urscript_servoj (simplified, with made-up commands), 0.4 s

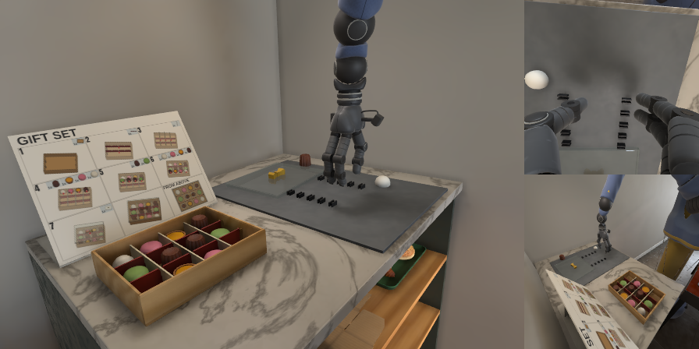R joints 22 138 -107 114 -10 19 39, -69 -866 955, 1 0 -100, 82 57 1, 79, tips 0 -52 177, 15 50 178, -15 51 178. Torso joints 727. Base. Camera 308 -107 1225, -18 -94 -30, -98 21 -6
servoj([0.3877, 2.4091, -1.8702, 1.9961, -0.1799, 0.3369, 0.6800])
rq_move(122)
set_thumb([0.000, -0.052, 0.177])
set_index([0.015, 0.050, 0.178])
set_middle([-0.015, 0.051, 0.178])
set_torso([0.727])
set_base([0.000, 0.000, 0.0000])

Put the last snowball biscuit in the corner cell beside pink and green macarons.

servoj([0.4596, 2.3780, -2.0505, 1.8121, -0.1119, 0.4518, 0.5753])
rq_move(121)
set_thumb([0.000, -0.051, 0.177])
set_base([0.000, 0.000, 0.0001])
